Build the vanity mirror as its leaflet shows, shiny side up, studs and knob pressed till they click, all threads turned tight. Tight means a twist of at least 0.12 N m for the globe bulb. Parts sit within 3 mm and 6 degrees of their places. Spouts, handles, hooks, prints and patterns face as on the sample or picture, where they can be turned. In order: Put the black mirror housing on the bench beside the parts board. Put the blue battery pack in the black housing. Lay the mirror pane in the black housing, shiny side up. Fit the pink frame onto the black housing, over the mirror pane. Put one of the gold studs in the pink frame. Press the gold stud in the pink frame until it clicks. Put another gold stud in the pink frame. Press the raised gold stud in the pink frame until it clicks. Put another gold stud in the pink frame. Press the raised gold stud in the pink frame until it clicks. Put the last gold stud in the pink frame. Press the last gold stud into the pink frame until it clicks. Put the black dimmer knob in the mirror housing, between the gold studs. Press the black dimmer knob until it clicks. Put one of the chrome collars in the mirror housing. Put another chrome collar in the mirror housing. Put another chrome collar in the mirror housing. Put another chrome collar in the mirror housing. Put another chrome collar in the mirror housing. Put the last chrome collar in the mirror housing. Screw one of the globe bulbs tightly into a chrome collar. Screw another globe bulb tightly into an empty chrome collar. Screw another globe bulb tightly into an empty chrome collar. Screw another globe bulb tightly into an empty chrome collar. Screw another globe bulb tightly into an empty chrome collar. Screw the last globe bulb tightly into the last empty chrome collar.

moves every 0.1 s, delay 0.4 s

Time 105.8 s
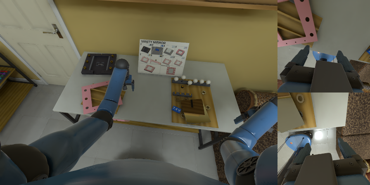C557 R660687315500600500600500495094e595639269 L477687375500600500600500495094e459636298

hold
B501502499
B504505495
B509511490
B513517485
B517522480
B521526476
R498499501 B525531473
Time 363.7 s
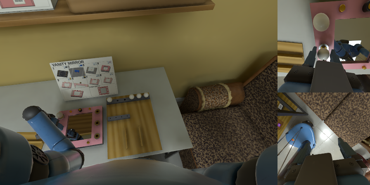C557 R628695225500600500590500456094e552653241 L370705312500600500599500511047e431651260

L500499500500450500500
L500500500500450500500
L500500500500449500500
L500500500500449500500
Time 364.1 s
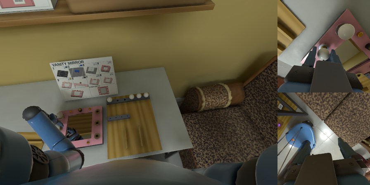C557 R628695225500600500590500456094e552653241 L370705312500600501570500571047e431651260

L500500500500449500500
L500500500500449500500
L500499500500449500500
L500499500500450500500
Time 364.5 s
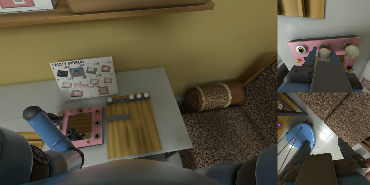C557 R628695225500600500590500456094e552653241 L370705312500600500490500600047e431651260

L500500500500449500500
L500500499500449500500
L500500499500449500500
L500500500500449500500
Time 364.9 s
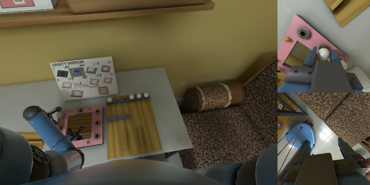C557 R628695225500600500590500456094e552653241 L370705312499600500423500564047e431651260

L500500500500451500494
L500500500500459500500
L500500500500470500500
L500499500500483500494
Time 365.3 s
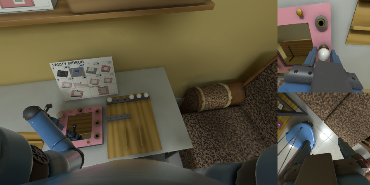C557 R628695225500600500590500456094e552653241 L370705312500600500400500502047e431651260

hold
L500499500500500500494
hold
L500499500500500500494
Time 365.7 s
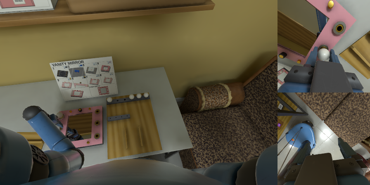C557 R628695225500600500590500456094e552653241 L370705312500600500419500441037e431651260

hold
hold
L500499500500512500500
L500499500500526500500
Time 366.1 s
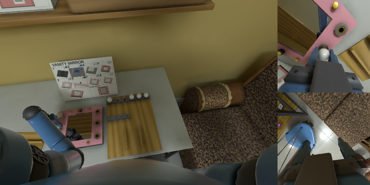C557 R628695225500600500590500456094e552653241 L370705312500600500421500439036e431651260

L500500500500537500500
L500500500500543500500
L500500500500536500500
L500500500500524500500
L500500500500518500500
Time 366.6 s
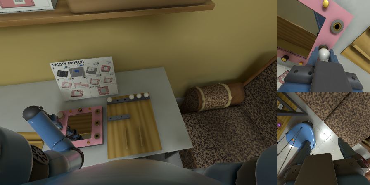C557 R628695225500600500590500456094e552653241 L370705312500600500407500462036e431651260

L500500500500517500500
L500500500500516500500
L500500500500519500500
L500500500500531500500
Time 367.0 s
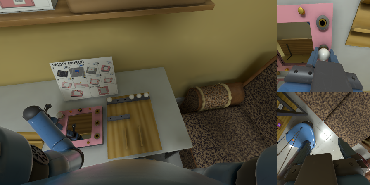C557 R628695225500600500590500456094e552653241 L370705312500600500401500513036e431651260

L501500500500543500500
L501500500500549500500
L501500500500551500500
L501500500500551499500
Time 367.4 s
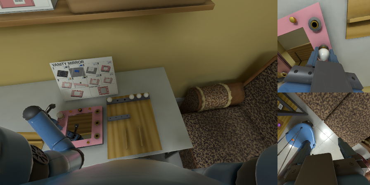C557 R628695225500600500590500456094e552653241 L370705312500600500411500546036e431651260

L501500500500551499500
L501500500500551500500
L501500500500551500500
L501500500500551499500
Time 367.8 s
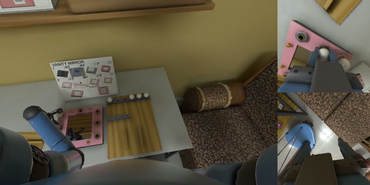C557 R628695225500600500590500456094e552653241 L370705312499600500459500591036e431651260

L501500500500551499500
L501500499500551500500
L501500499500550500500
L501500499500550499500
